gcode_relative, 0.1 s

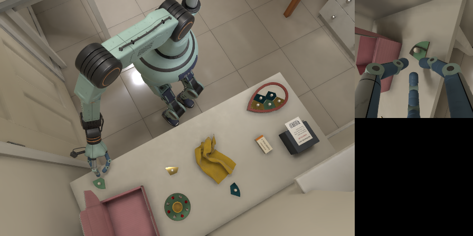R 61 -636 816, 51 -60 -61, -41 46 -79, 22, tips 0 -19 147, 17 9 146, -17 9 147. Base. Camera 364 -456 1933, -16 20 -97, 78 63 0

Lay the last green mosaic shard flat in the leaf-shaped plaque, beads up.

G91 G1 X3.2 Y-6.1 Z-2.0 A0.0 B0.0 C0.0 S22.8
